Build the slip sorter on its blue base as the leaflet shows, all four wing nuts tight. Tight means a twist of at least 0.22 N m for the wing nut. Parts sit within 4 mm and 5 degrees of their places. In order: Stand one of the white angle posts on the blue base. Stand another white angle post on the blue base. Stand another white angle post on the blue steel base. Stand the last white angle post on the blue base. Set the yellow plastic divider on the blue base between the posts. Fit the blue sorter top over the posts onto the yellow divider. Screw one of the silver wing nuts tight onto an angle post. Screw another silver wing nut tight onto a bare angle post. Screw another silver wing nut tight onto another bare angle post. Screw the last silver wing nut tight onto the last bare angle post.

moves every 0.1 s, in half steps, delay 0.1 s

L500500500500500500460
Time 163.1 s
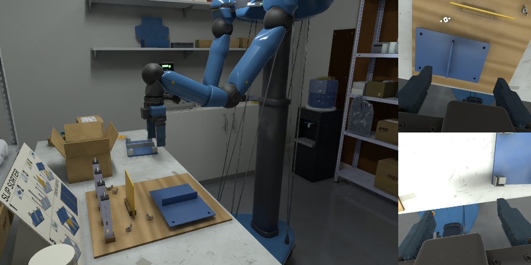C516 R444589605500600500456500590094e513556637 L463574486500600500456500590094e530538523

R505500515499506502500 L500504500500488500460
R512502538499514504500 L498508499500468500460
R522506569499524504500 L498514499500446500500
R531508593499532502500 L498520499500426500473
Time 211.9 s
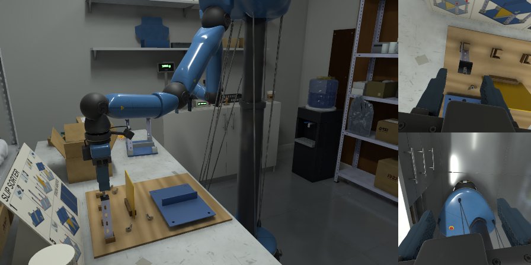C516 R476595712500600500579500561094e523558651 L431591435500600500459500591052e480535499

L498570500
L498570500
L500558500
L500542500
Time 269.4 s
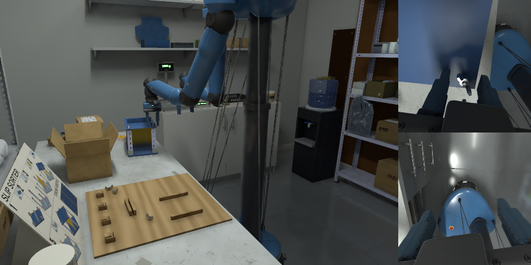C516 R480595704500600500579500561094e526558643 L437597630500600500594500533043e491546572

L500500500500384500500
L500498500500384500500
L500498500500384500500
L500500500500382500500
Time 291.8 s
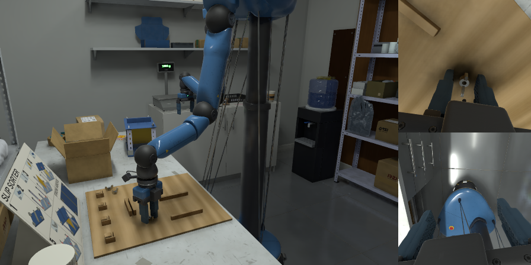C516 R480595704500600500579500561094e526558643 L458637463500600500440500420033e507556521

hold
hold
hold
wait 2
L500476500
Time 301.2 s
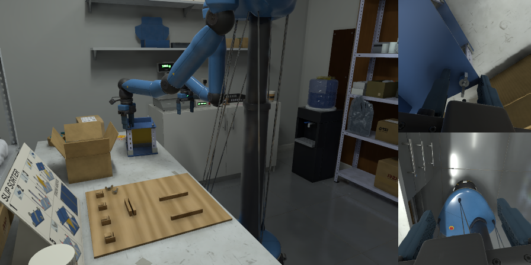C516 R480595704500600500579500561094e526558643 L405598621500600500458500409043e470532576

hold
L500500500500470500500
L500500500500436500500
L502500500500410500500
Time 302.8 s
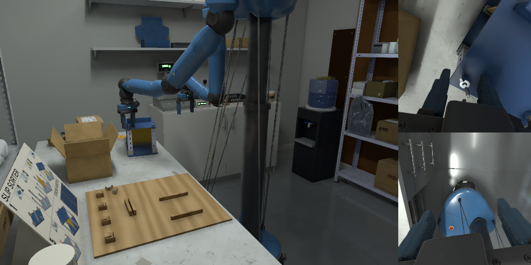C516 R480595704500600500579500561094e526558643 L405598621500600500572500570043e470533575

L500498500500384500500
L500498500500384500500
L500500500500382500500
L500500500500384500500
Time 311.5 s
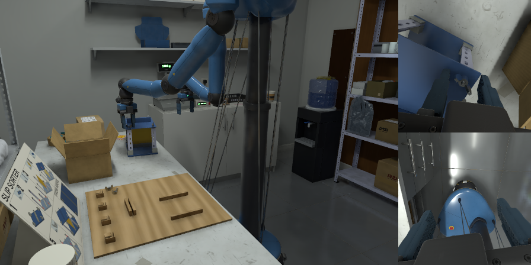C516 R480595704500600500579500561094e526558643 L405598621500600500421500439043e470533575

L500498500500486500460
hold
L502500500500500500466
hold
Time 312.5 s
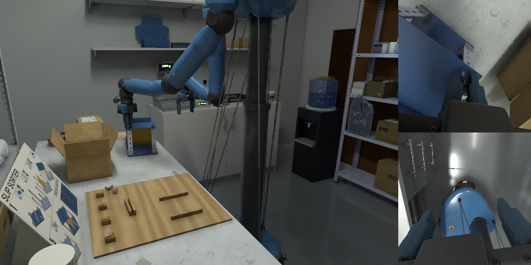C516 R480595704500600500579500561094e526558643 L405597621500600500427500432012e470533575

L500500498500590500500
L500500498500608500500
L500502498500616500500
L500502498500616500500
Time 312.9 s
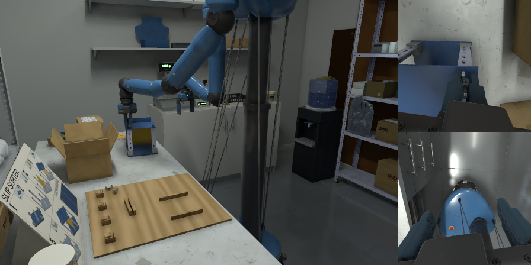C516 R480595704500600500579500561094e527558643 L405597621500600500400500498012e470533575

L498502498500616500500
L498502498500618500500
L498502498500618500500
L496502499500616500500
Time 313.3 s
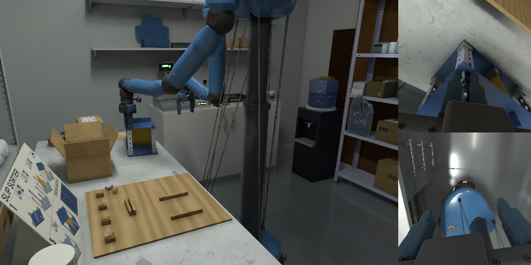C516 R480595704500600500579500561094e527558643 L405597621500600500436500577012e470533575

L496502499500616500500
L496502501500618500500
L496502501500618500500
L498502500500618502500
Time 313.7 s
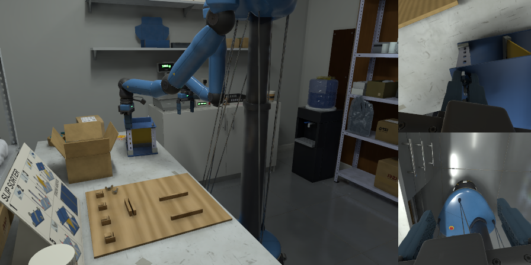C516 R480595704500600500579500561094e526558643 L405597621501600500520500598012e470533575

L498502500500618502500
L498502500500618500500
L498502502500616500500
L498504502500616500500
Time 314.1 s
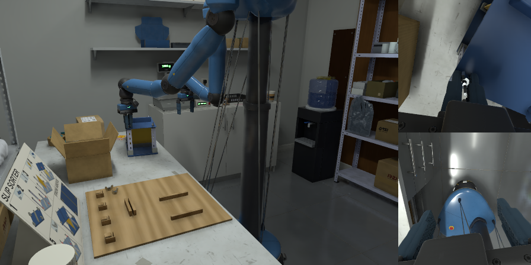C516 R480595704500600500579500561094e526558643 L405598621500600500589500546012e470533575

L498504502500618500500
L500504502502618500500
L500504500502618500500
L500504500500618500500
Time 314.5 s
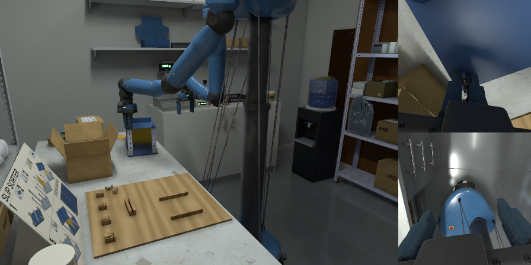C516 R480595704500600500579500561094e526558643 L405598621500600500591500459012e470532575

L500504502500616500500
L500504502500616500500
L500504500500618500500
L500504500502614500500
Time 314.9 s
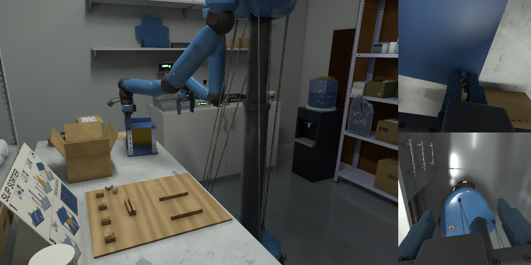C516 R480595704500600500579500561094e526558643 L405598621500600500525499403012e470532576

L502504500500598500500
L502504500500576502531
L500504500500544500500
hold
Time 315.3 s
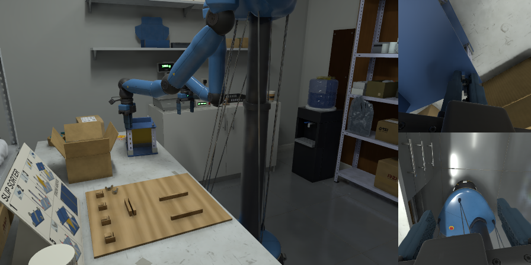C516 R480595704500600500579500561094e526558643 L405598621500600500460500408012e470533575

L502504498500502500500
hold
hold
hold
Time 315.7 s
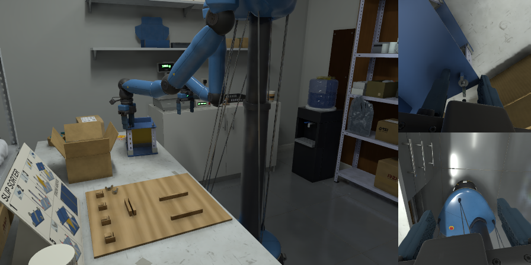C516 R480595704500600500579500561094e526558643 L405598621500600500457500410043e470533575

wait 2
L500500500500468500500
L500500500500434500500
L500500500500410500500
L500500500500392500500
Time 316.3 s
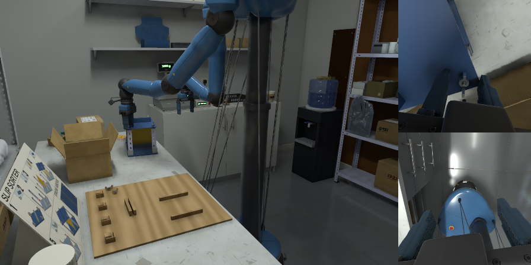C516 R480595704500600500579500561094e526558643 L405598621500600500481500402043e470533575

L500500500500384500500
L500500500500384500500
L500500500500382500500
L500500500500382500500
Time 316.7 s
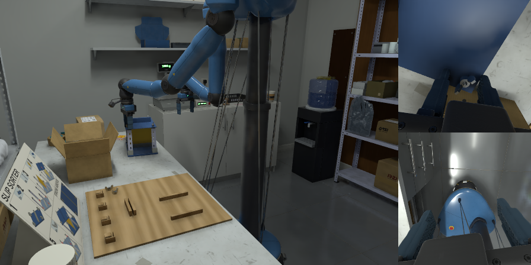C516 R480595704500600500579500561094e526558643 L405598621500600500561500421043e470533575

L500500500500384500500
L500500500500384500500
L500498502500382500500
L500498502500386500500
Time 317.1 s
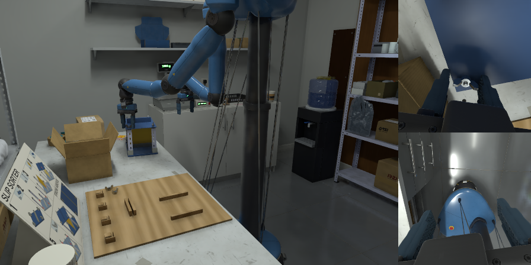C516 R480595704500600500579500561094e526558643 L405598621500600500600500498043e470533575

L500498500500402500500
L500500498500424500460
L500500498500456500460
L500500500500486500460
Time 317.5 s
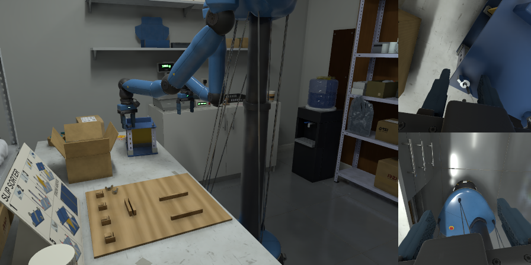C516 R480595704500600500579500561094e526558643 L405598621500600500575500567043e470533575

hold
L502498500500500500472
hold
hold
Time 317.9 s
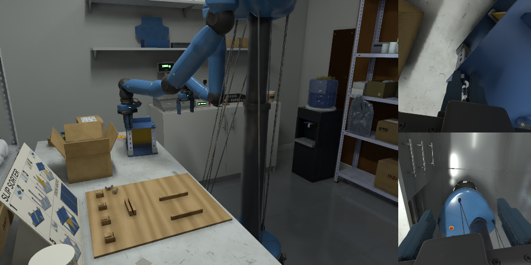C516 R480595704500600500579500561094e526558643 L405598621500600500570500571013e470533575

hold
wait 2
L500500500500530500500
L500500500500562500500
L500500500500588500500
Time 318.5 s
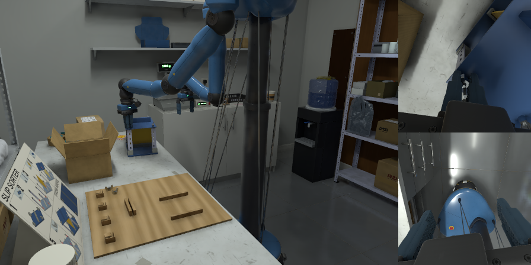C516 R480595704500600500579500561094e526558643 L405598621500600500576500565012e470533575

L500500498500604500500
L500500498500596500500
L498502498500574500500
L498502498500542500500
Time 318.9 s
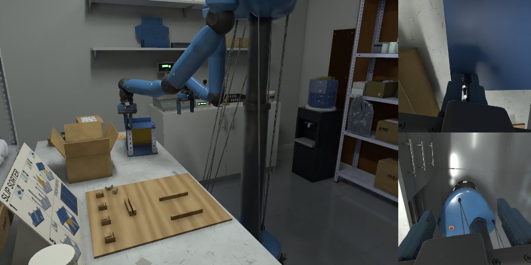C516 R480595704500600500579500561094e526558643 L405598621500600500600500501012e470533575

L498502498500516502500
hold
hold
L498502498500468502516
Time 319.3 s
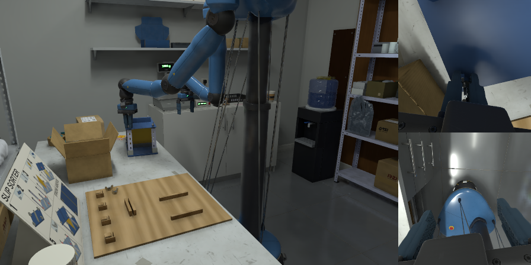C516 R480595704500600500579500561094e527558643 L405598621501600500599499483013e470533575

L498502498498440502531
L498502500500456500500
L498500500500484500500
L500500500
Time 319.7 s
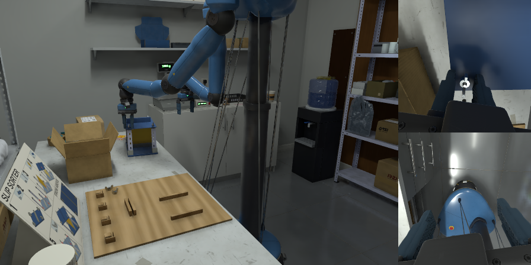C516 R480595704500600500579500561094e526558643 L405598621500600500599500510036e470533575

L502496500
L502476500
L500454498500500500490
L499442492500494500500
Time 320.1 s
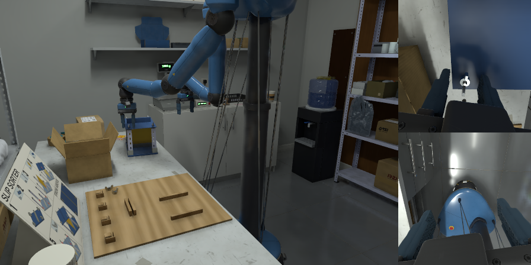C516 R480595704500600500579500561094e526558643 L405596621500600500599500512044e470533575

L499442480500488500500
L500460460500474500500
L499482437500460500500
L499494419500450498500
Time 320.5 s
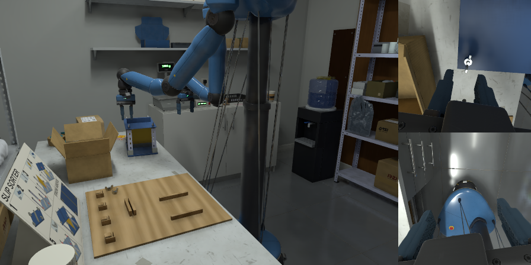C516 R480595704500600500579500561094e526558643 L405585616500600500597500522034e471535572

L500498413500444498500
L500500411500444500500
L500500409498444500500
L500500409498442500500
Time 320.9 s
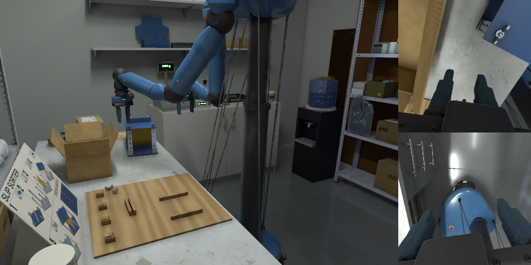C516 R480595704500600500579500561094e526558643 L405584598500600500581500559034e475542562

L500500411500442500500
L500500411500444500500
L500500409500444498500
L500500411500442498500
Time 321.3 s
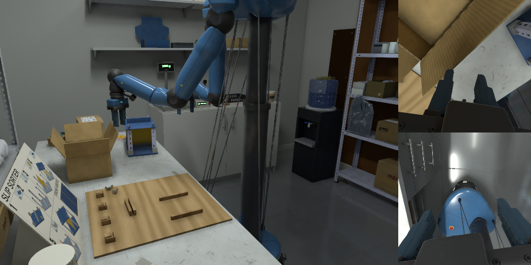C516 R480595704500600500579500561094e526558643 L405584578500600500547500588034e478546553

L500500411498442500500
L500500409498444500500
L500498409500444500500
L500500411500442500500
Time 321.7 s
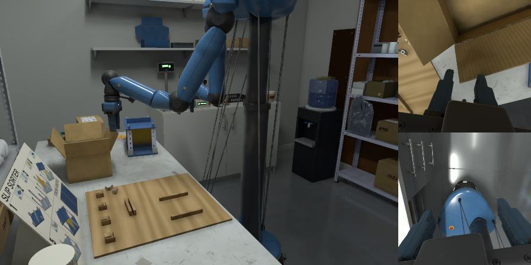C516 R480595704500600500579500561094e526558643 L404584558500600500505500600034e480548546

L500500411498442500500
L500500409498444500500
L498500413500446500500
L500508425500452500500
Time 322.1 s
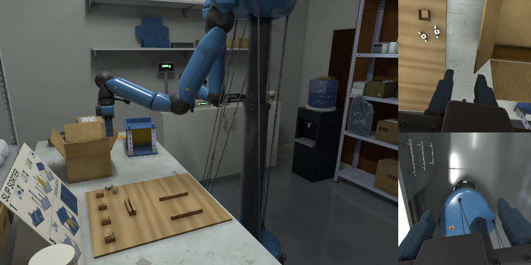C516 R480595704500600500579500561094e526558643 L404584538500600500461500592034e481549538

L501522437498460500500
L507550449498466500500
L516574455500468500500
L524590458500468500500
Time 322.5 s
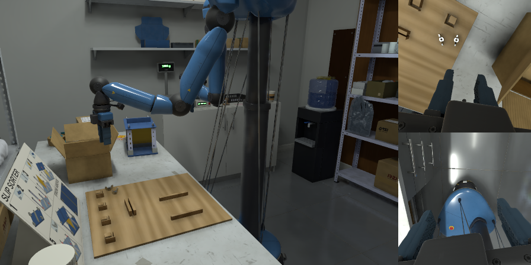C516 R480595704500600500579500561094e526558643 L405590523500600500434500575034e482549534

L530594457500468500500
L531594459498468500500
L529590462498470500500
L522574471500476502500
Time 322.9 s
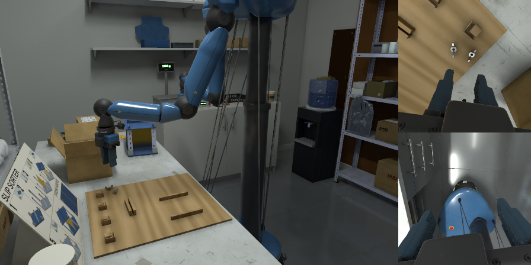C516 R480595704500600500579500561094e526558643 L411610514501600500417501556034e489552531

L515550480500484502500
L509524489
L504508497498498500500
L500500502
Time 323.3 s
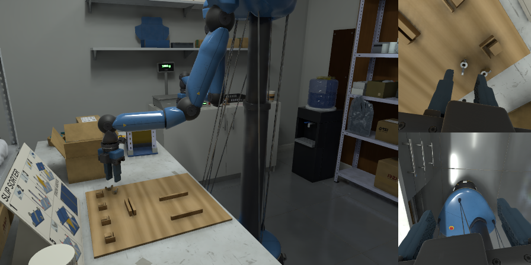C516 R480595704500600500579500561094e526558643 L415622509500600500411500545034e491553530

L500498502500500500500
L500502500
L500520500
L500538500
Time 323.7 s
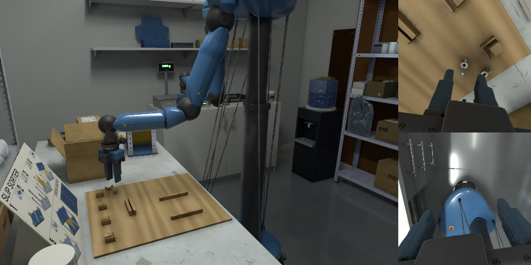C516 R480595704500600500579500561094e526558643 L415623509500600500410500544034e491553530

L500548500
L500550500
L502542502
L502530502
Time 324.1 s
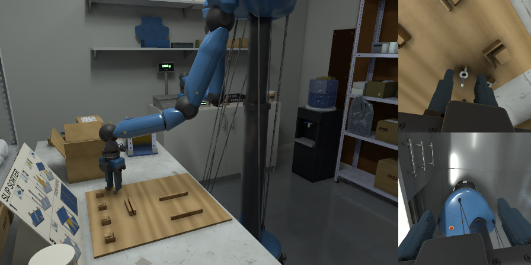C516 R480595704500600500579500561094e526558643 L415633509500600500410500544034e488552530

L500514500
hold
hold
L500500500500500500466
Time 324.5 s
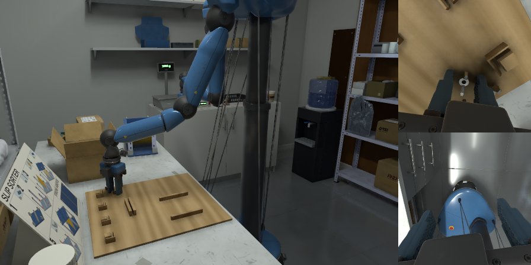C516 R480595704500600500579500561094e526558643 L415637509500600500410500544034e487551529

hold
hold
hold
hold
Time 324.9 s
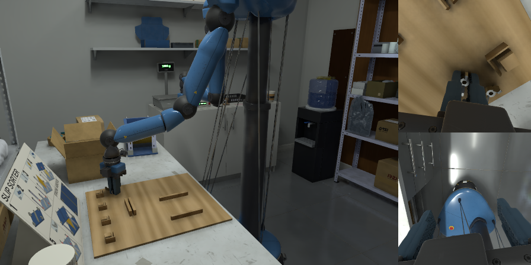C516 R480595704500600500579500561094e526558643 L415637509500600500410500544013e487551529

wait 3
L500476500
L500452500
L502440502
L503434508
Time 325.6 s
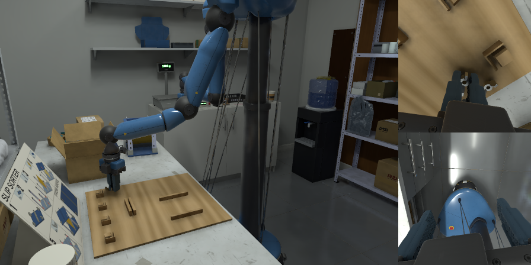C516 R480595704500600500579500561094e526558643 L415631509500600500410500544013e489552530

L506420527500496500500
L513414551500492500500
L519422578500490498500
L524436598502488498500
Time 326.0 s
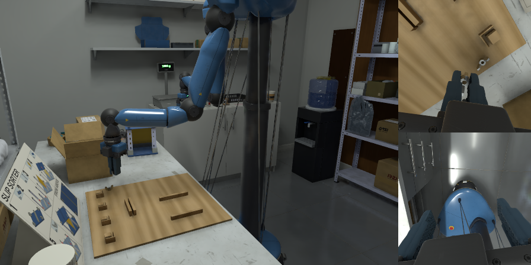C516 R480595704500600500579500561094e526558643 L416614515499600499409499542013e495554533

L527446609502486498500
L526454614502484500500
L526462616502484500500
L524464616502484498500
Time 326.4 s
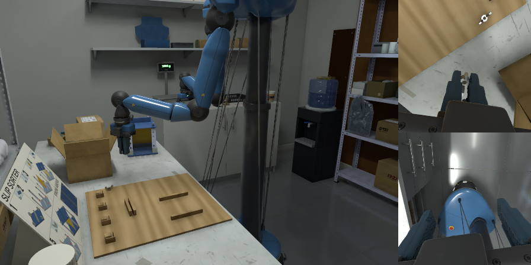C516 R480595704500600500579500561094e526558643 L421602538499600499405500532013e500556539

L516464617502484498500
L506464618502484500500
L494466618500484500500
L484464619500484500500
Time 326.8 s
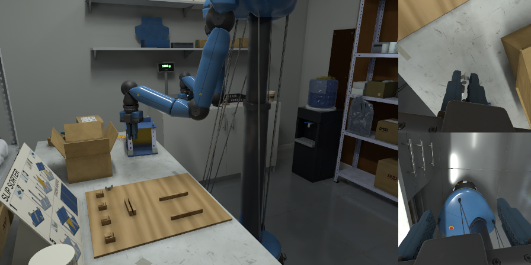C516 R480595704500600500579500561094e527558643 L425594563500600500402500520013e500556544

L478464616502486500500
L475466609502486500500
L478474588502488500500
L484482563502492500500
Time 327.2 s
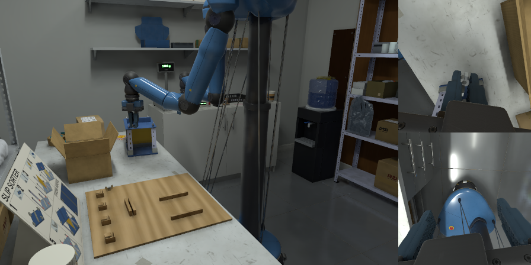C516 R480595704500600500579500561094e527558643 L420586588500600499400500509013e489551555

L492490531
L499496508
hold
hold
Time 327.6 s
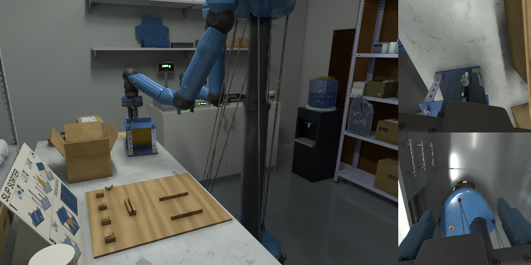C516 R480596704500600500579500561094e526558643 L418584597500600500400500505013e485548559

hold
B503493492
B507480479
B512466466
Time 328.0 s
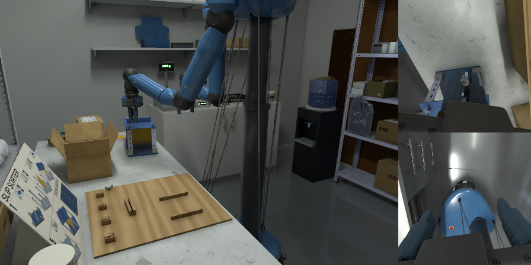C516 R480595705500600501580500560094e527558644 L418584598500600501400500507013e484548561

B515455456
B517448448
L498500511 B517445445
B516448447
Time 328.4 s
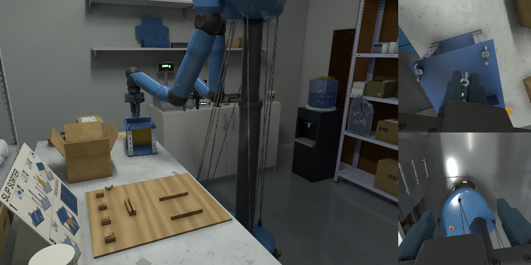C516 R490595731500600500587500549094e528558664 L414584633500600500402500519013e475548587

B514454453
B511465463
B508477476
B504491489
